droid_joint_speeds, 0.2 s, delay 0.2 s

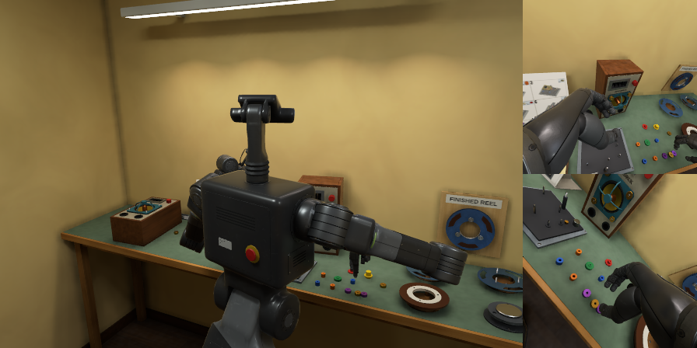R joints 61 42 -85 115 37 -59 49, 425 -77 102, 0 0 -100, 85 53 0, 31, tips 15 23 125, 24 70 125, 6 70 125, -10 41 66, -21 39 59. L joints 17 37 23 134 62 -96 59, 396 280 341, 24 -67 -71, -94 -34 0, 28, tips 15 -25 124, 24 -69 125, 7 -69 125, -10 -40 66, -21 -39 60. Torso joints 369. Base. Camera -790 -704 836, 72 64 -26, 66 -75 -2

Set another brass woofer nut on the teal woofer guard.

[0.00, 0.00, 0.00, -0.01, 0.00, 0.02, -0.01, 0.67, 0.000, 0.000, 0.000, 0.000, 0.000, 0.000, 0.000, 0.000, 0.000, 0.000, 0.000, 0.000, 0.000, 0.000, 0.000, 0.00, 0.00, 0.00, 0.00, 0.00, 0.00, 0.00, 0.70, 0.000, 0.000, 0.000, 0.000, 0.000, 0.000, 0.000, 0.000, 0.000, 0.000, 0.000, 0.000, 0.000, 0.000, 0.000, 0.000, 0.000, 0.000, 0.00]
